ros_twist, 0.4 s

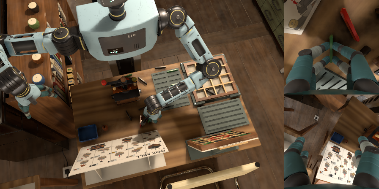R 286 -395 353, 0 0 -100, -50 87 0, 112, tips 19 -66 131, 19 66 131, -19 66 131, -19 -66 131. L 364 70 11, -1 0 -100, -78 -63 1, 0, tips 18 7 130, 19 -9 131, -19 -9 130, -19 7 130. Base. Camera 686 -37 1232, -35 6 -93, 23 97 -2

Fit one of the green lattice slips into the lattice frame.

right_twist: {linear: {x: 0.000, y: 0.000, z: 0.000}, angular: {x: 0.00, y: 0.00, z: 0.00}}
right_gripper: {position: 0.112}
right_thumb: {thumb_x: 0.000, thumb_y: 0.000, thumb_z: 0.000}
right_index: {index_x: 0.000, index_y: 0.000, index_z: 0.000}
right_middle: {middle_x: 0.000, middle_y: 0.000, middle_z: 0.000}
right_ring: {ring_x: 0.000, ring_y: 0.000, ring_z: 0.000}
left_twist: {linear: {x: -0.003, y: 0.013, z: 0.067}, angular: {x: 0.00, y: -0.01, z: -0.03}}
left_gripper: {position: 0.000}
left_thumb: {thumb_x: 0.000, thumb_y: 0.003, thumb_z: 0.001}
left_index: {index_x: 0.000, index_y: 0.000, index_z: 0.000}
left_middle: {middle_x: 0.000, middle_y: 0.000, middle_z: 0.000}
left_ring: {ring_x: 0.000, ring_y: 0.000, ring_z: 0.000}
cmd_vel: {linear: {x: 0.000, y: 0.000}, angular: {z: 0.000}}
